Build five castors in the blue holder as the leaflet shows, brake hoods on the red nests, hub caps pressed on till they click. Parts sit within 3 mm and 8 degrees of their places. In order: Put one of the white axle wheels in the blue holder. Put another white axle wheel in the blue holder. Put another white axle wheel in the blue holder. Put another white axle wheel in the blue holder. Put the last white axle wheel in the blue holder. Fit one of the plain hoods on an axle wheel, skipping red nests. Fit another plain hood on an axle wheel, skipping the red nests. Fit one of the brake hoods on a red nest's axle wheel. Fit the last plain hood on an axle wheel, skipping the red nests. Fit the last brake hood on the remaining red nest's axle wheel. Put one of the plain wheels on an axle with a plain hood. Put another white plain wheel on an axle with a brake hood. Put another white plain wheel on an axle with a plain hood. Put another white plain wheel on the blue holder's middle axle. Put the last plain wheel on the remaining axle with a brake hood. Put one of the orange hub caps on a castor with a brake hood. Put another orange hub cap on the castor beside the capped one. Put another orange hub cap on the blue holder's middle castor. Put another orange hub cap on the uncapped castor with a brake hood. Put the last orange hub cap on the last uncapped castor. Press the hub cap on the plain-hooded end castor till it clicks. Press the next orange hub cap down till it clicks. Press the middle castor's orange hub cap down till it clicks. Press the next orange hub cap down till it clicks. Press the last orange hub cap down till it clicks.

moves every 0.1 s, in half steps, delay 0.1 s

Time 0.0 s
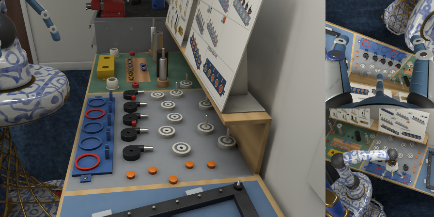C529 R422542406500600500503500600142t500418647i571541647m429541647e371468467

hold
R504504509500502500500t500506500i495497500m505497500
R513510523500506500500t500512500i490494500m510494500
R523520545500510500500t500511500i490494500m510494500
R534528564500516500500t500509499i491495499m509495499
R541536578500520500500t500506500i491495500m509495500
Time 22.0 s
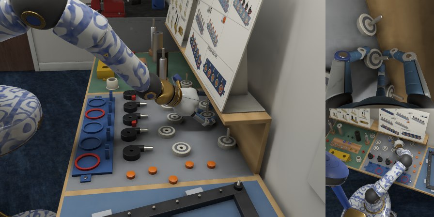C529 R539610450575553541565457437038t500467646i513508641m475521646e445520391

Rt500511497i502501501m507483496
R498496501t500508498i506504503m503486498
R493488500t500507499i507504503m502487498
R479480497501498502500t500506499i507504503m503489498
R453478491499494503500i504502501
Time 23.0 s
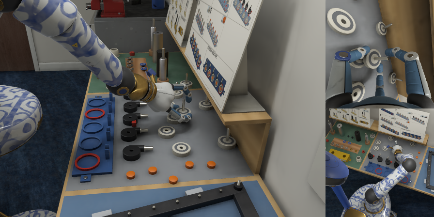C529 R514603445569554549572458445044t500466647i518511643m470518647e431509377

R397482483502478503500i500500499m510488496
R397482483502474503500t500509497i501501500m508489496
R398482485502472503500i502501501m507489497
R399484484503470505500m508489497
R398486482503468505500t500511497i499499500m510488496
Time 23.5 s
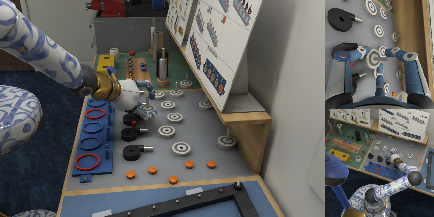C529 R486599441554556563584462462044t500466646i519511644m470518647e410511355

R400488481502468503500t500512497i497498499m512486495
R399490479502470503500
R401496478503470505500t500511497m511486495
R409506480502474503500t500510497i501501500m510488496
R420514482502478503500t500508498i503502501m508489497
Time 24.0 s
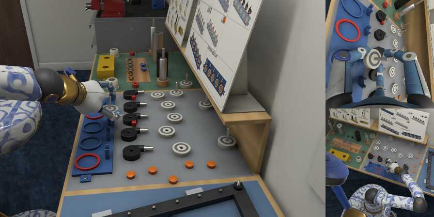C529 R459597435535556575592465483042t500466646i516509643m470518647e381535336

R442516486502484503500i504502501m507489497
R464512490
R485508496501496502500i501500500m508489496
Rt500510497i499500499m509488496
Rt500511497i497499499m511487496
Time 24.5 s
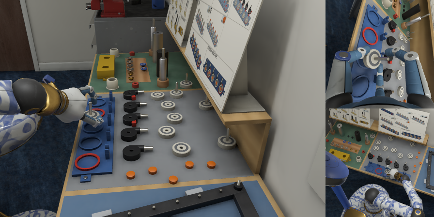C529 R450600433529556578593466490045t500466647i519511643m470518647e372542334

Rm511487495
R500502500499500498500t500512496i497498499m512486495
R501514502498502494500t500511497i499499500m511487495
R499524503499504488500t500510497m510487496e491512497
R498528504499504488500i501501501e494518499
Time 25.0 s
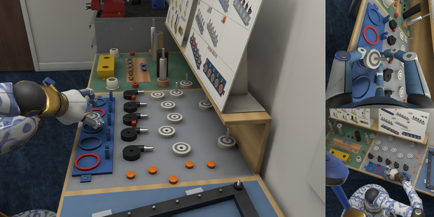C529 R450603433532555577592462489042t500466646i517510643m470518647e372543334

R497526502499504491500i502501500m509488496
R500522500499502496500t500509498i502501501
R500514500m508489497
R500506500m509488496
R500502500
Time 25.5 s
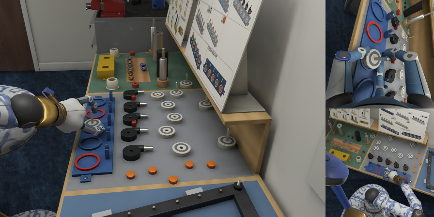C529 R450607433536553577590458487044t500466647i519511644m470518647e371546334

hold
Rt500508498i501501500m508489497
Rt500505499i501500500m505493498
Rt500501500i501500500m501498500
Rt500499500m499500500
Rt500498500i501501500m499500500
Rt500497500i502501500m499500500
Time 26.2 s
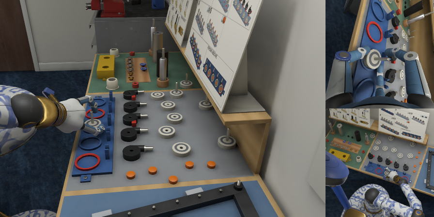C529 R450607433536553577590458487046t500466647i520511644m468520647e372546334

Rt500496500i502502500m498500500
Rt500493500i509506501m494502499
Rt500492500i512507502m492503499
Rt500495500i512507502m491503499
Rt500499500m497501500
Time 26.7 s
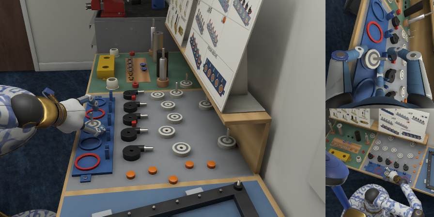C529 R450608433536553577590458487063t500458647i529517645m463522646e372546334

Rt500502500i504502501m501499500
Ri502501501m504498501
R500494500
R500476500m502499500
R500460500
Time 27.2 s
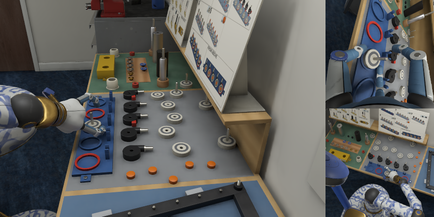C529 R450607433536553577590458487066t500459647i535520647m464521647e371545334

R501456502
R508458509
R523470523500502500500
R541484542500504500500
R560494563498506501500
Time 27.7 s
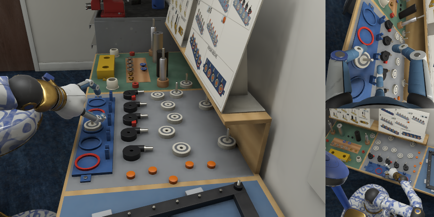C529 R455597438536554576590458487066t500459647i535520647m465521646e379534336

R570498575497508502500
R577500578495510503500
R580502576493514504500
R584506571492520506500
R590508572488526508500
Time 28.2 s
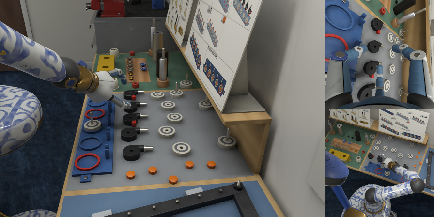C529 R475598458541560569590462479066t500459647i535520647m465521646e417505365

R587508571487528509500
R585506573485530510500
R584508571485532510500
R583510572484530508500
R578516568484528508500
